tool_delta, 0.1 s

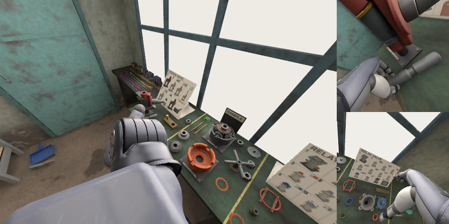R 480 222 -68, 0 100 0, 93 0 38, 96, tips 15 -12 123, 21 106 124, 4 106 125, -13 107 122, -28 104 102. L -218 675 637, 0 100 0, 44 0 -90, 10, tips 15 -29 124, 15 -64 125, 6 -44 66, -9 -40 59, -21 -41 53. Base. Head 68 43. Camera 695, 0 68 73, 100 0 0

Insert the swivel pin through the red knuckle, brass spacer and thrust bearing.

R500500500 L500501496500500500490t506457478i509543476m500500498r499500499l500499499 B500500500
